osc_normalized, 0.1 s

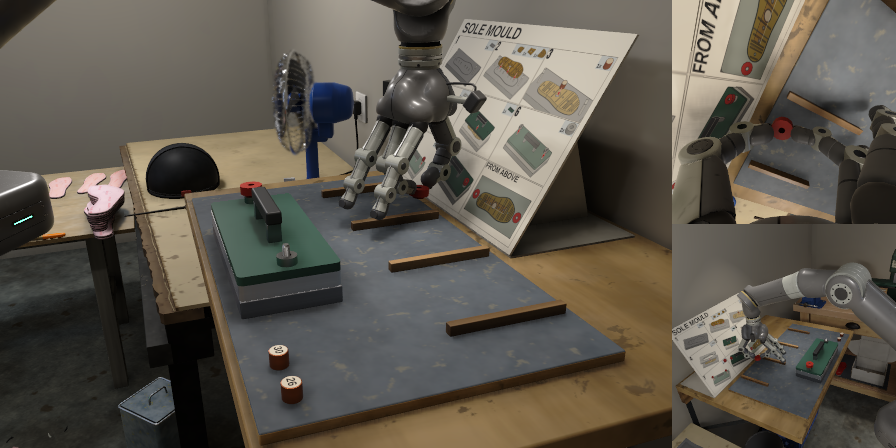R 650 353 47, 0 0 -100, -49 -87 0, 20, tips 0 -25 158, 30 113 166, 0 19 160, -30 114 166. Base. Camera 821 -501 332, -31 88 -36, 95 32 -3

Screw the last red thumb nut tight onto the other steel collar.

[-0.012, -0.056, 0.106, 0.001, -0.001, 0.023, 0.93, 0.000, 0.006, 0.000, 0.000, -0.013, 0.007, 0.000, -0.006, 0.000, 0.000, -0.009, 0.008, 0.000, 0.000, 0.000]
